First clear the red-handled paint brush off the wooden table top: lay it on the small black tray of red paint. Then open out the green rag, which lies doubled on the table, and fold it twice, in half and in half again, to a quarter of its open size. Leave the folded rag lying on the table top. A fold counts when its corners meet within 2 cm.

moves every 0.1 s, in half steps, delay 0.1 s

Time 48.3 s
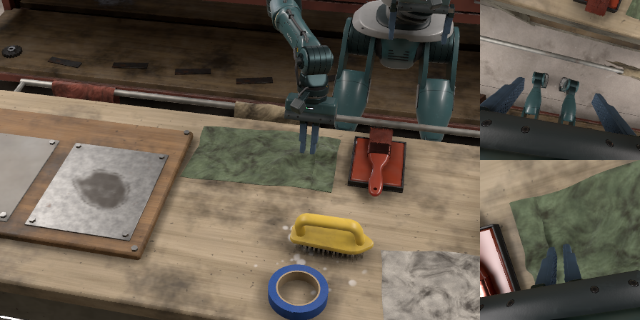C540 R535751552495597477403501524012e525701638 L602710604500600500402500521110e675670610

R497510502
R497510502e497496499
R496510500502498499500
R496508500
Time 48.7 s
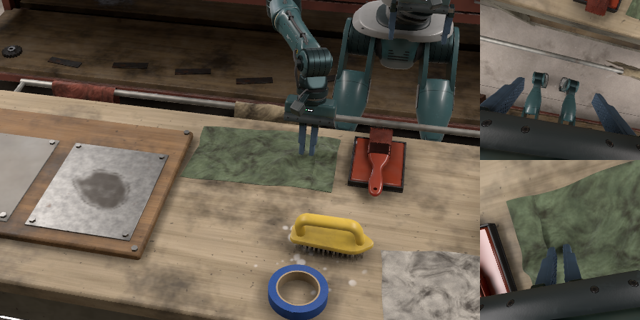C540 R535753552494597477403500523012e524701638 L602710604500600500402500521110e675670610

R497510502503498501500
R497512502
R498512501
R500512500
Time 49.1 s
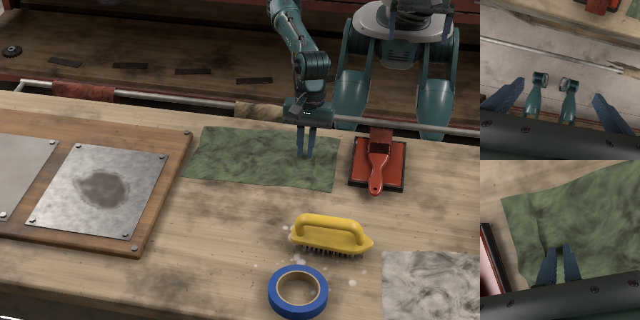C540 R534755552495598479402499522012e525701638 L602710604500600500402500521110e675670611

R500510500
R500510500
R500500500
hold
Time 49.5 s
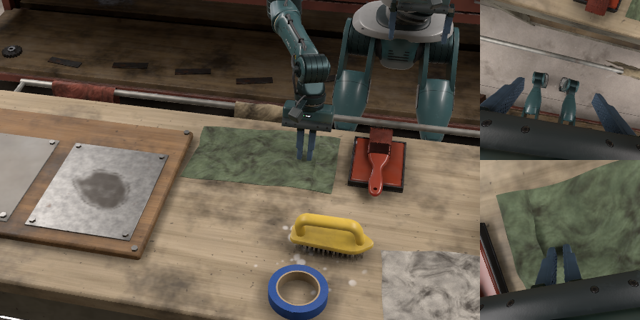C540 R534756552495598479402499522012e525702638 L602710604500600499402500521110e675670611

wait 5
R500504500
R500508500
R500510500
R500512500
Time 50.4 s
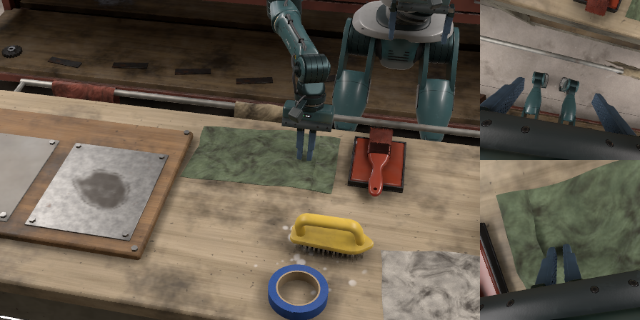C540 R534756552495598479402499522012e525702638 L602710604500600500402500521110e675670611

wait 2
R496512500
R488514502
R480514505
R475514505
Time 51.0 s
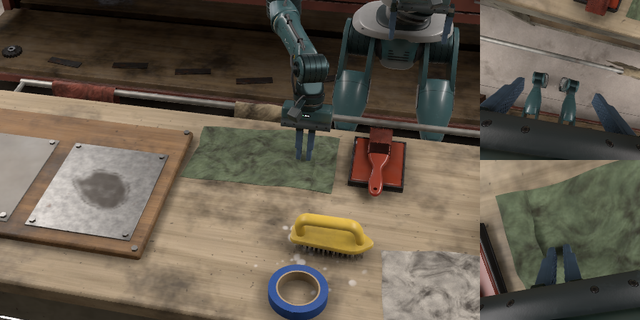C540 R533756552495597478402500522012e524702638 L602710604500600499402500521110e675670611

R473514506
R473516506
R478516506
hold
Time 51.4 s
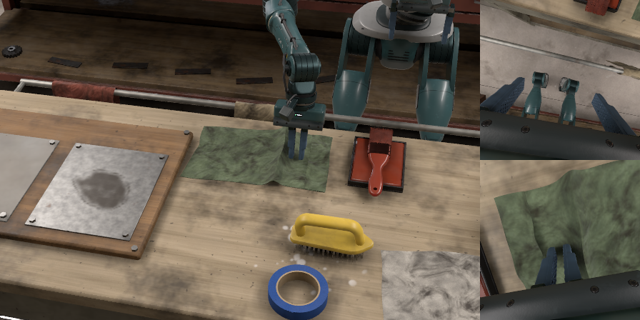C540 R529756553495597478402500522012e522703639 L602710604500600499402500521110e675670611

hold
hold
R497516502503500501540
R502516499503500501540
R508516498502500499540
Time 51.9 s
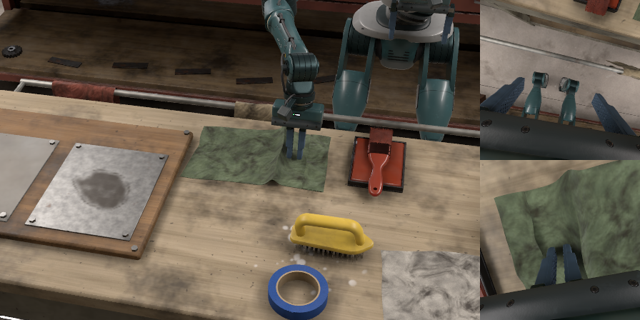C540 R528756553495597478402500522016e522703640 L602710604500600499402500521110e675670611

R511516499500500500540
R512516498501500502540
R512516498503500501540
R512516498503500501540
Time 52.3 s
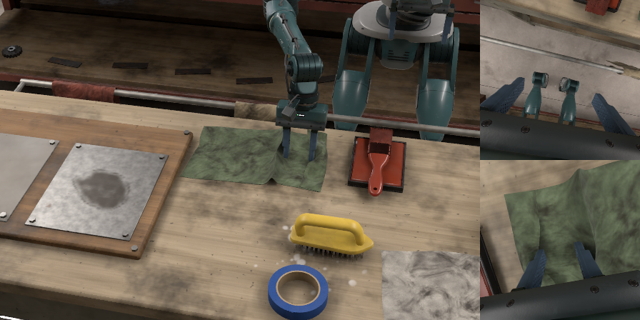C540 R531756553495597478402500522051e523703639 L602710604500600499402500521110e675670611

R511516499501500502538
R511516499
R511516499
R512516498
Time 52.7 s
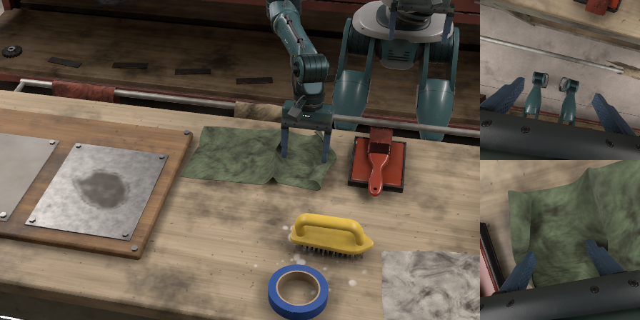C540 R534756552495597478402500521087e525703638 L602710604500600499402500521110e675670611

R513516499503500501500
R513516499
R509516499
hold
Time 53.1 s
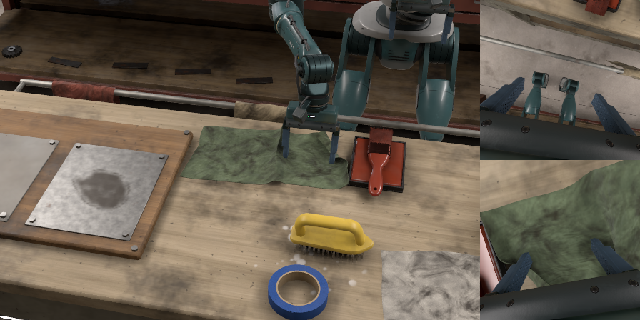C540 R536756551495597478402500521097e526703637 L602710604500600499402500521110e675670611

hold
hold
hold
hold
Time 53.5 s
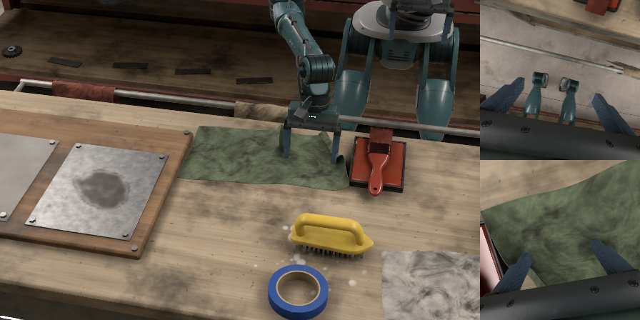C540 R537756551495597478402500522097e526703637 L602710604500600499402500521110e675670611

hold
hold
R500504500497500502500
R502508503491500505500
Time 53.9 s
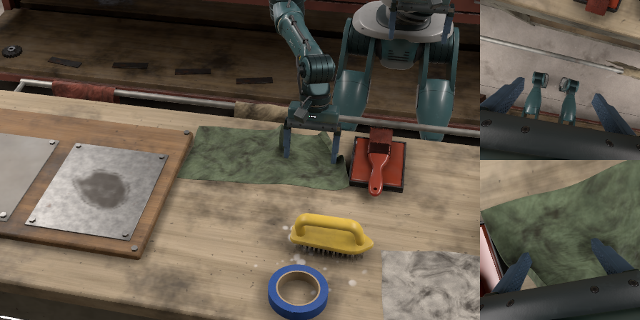C540 R537756551495597478402500521097e526703637 L602710604500600499402500521110e675670611

R504508511
R510508522
R511508528501500502500
R512508530
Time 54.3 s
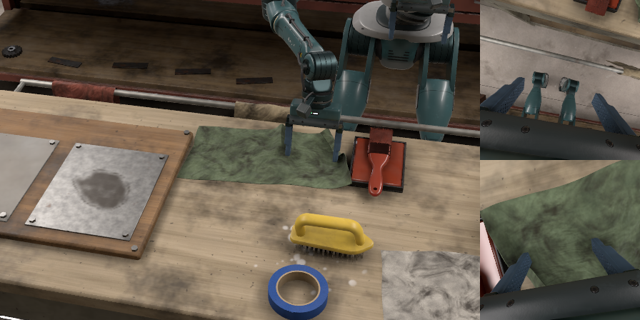C540 R538756553494596473402500522098e521703640 L602710604500600500402500521110e675670611

R512508530
R513508527
R515510526
R518508527
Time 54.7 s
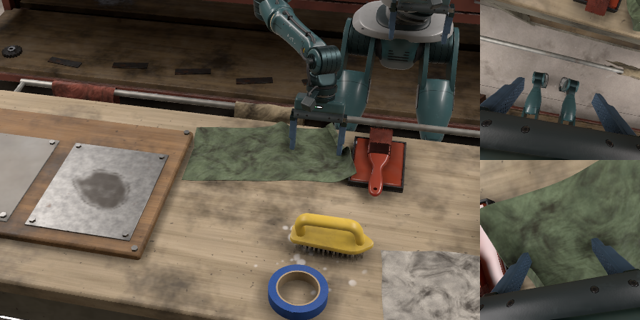C540 R541756559494596473402500522098e516704643 L602710604500600500402500521110e675670611

R517506525
R515500522
R508482514
R502464503
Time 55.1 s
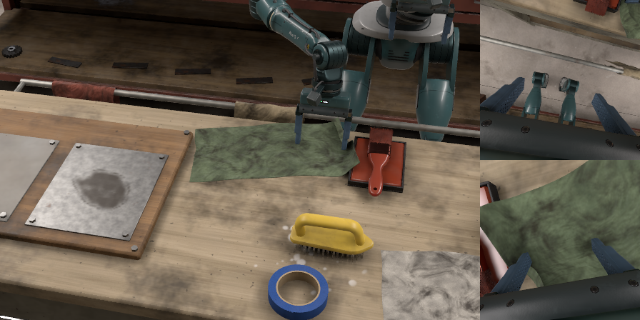C540 R544756564494596473402500522098e514704645 L602710604500600500402500521110e675670611

R499456487
R499464470e526474481 Le500500500
R501480453503500501500
R503494445
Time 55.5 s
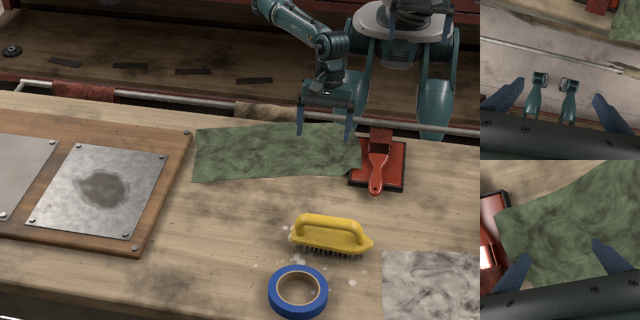C540 R544748562493596474402499522098e516700643 L602710604500600500402500521110e675670611

R505502449502500499500
R503502461
R501502478
hold
